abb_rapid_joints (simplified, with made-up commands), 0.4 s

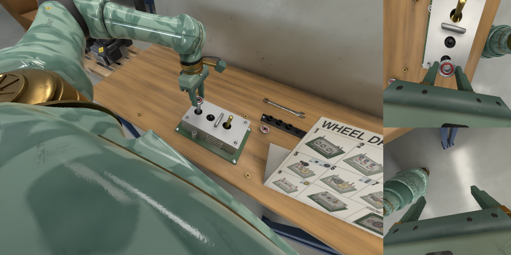R joints 170 37 108 132 30 10 -111, 120 -527 129, 0 -1 -100, 1 -100 1, 110. L joints 100 66 -100 126 118 -87 3, 381 241 168, 3 -20 -98, -99 -14 0, 41. Torso joints 369. Base. Head 40 60. Camera 106 43 538, 38 32 -87, 64 -77 0
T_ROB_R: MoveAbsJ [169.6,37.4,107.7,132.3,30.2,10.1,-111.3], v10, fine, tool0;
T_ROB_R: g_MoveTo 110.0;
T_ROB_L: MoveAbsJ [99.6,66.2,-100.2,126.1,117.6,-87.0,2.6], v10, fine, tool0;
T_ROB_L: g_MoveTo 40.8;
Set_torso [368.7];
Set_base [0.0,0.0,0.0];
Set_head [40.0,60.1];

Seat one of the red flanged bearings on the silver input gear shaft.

T_ROB_R: MoveAbsJ [169.8,36.9,107.4,132.4,30.0,10.6,-111.4], v10, fine, tool0;
T_ROB_L: MoveAbsJ [100.6,65.7,-103.1,126.0,115.4,-83.9,1.7], v40, fine, tool0;
T_ROB_L: g_MoveTo 30.8;
Set_torso [366.1];
Set_base [-0.1,0.0,0.0];
